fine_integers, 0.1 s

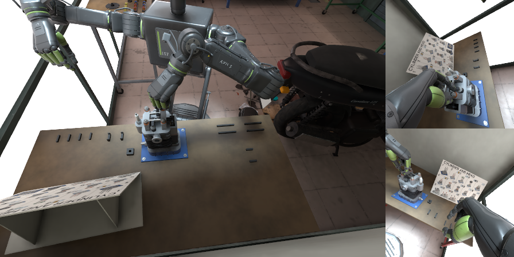R 405 -269 1093, -9 23 -97, 94 35 -1, 11, tips 15 28 124, 15 66 126, 7 43 74, -10 40 66, -21 39 59. L 449 66 1030, 0 1 -100, -76 64 1, 0, tips 5 -39 125, 26 -57 126, 7 -45 69, -10 -41 63, -21 -40 57. Base. Camera 822 246 1498, -54 -10 -83, -24 97 3
40495,-26874,109259,-16703,-24055,-2018,1127,1463,2814,12444,1546,6569,12571,654,4314,7372,-964,4010,6592,-2110,3900,5928,44912,6573,102953,-13244,28468,150,0,489,-3866,12457,2577,-5678,12582,694,-4451,6895,-991,-4066,6290,-2100,-4031,5663,0,0,0

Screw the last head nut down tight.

40503,-26894,109253,-16702,-24054,-2014,1171,1515,2770,12424,1539,6545,12569,648,4323,7362,-969,4027,6598,-2096,3959,5855,44919,6580,102911,-13238,28473,153,231,589,-3366,12457,2477,-6078,12582,690,-4455,6824,-1000,-4063,6284,-2058,-4035,5678,0,3,-2
